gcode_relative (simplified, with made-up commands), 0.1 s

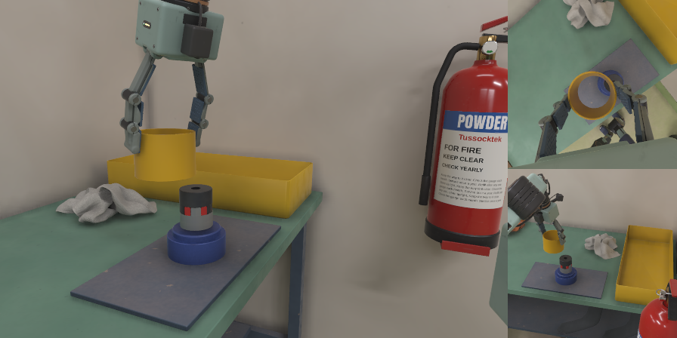R 464 -310 215, 23 -18 -96, -62 -79 0, 90. Camera 273 203 284, 11 -97 -21, -99 -12 2

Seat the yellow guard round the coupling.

G91 G1 X-8.4 Y-13.8 Z-3.6 A0.0 B0.0 C0.0 S83.7
